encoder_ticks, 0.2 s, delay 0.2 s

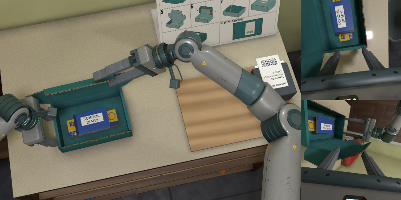R joints 78 30 -66 80 -56 58 -145, 705 20 223, 1 91 -42, -5 42 91, 75. L joints 105 43 -110 98 -74 70 -38, 629 219 82, 1 -18 -98, -100 -2 0, 75. Torso joints 585. Base. Camera 255 -6 1324, 31 -7 -95, -22 -97 0
2937,2388,1292,2956,1406,2711,403,75,3242,2536,796,3163,1207,2850,1611,75,585,0,0,2048

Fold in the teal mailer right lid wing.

2853,2427,1300,3060,1303,2596,279,75,3237,2534,791,3165,1198,2845,1614,75,584,0,0,2048
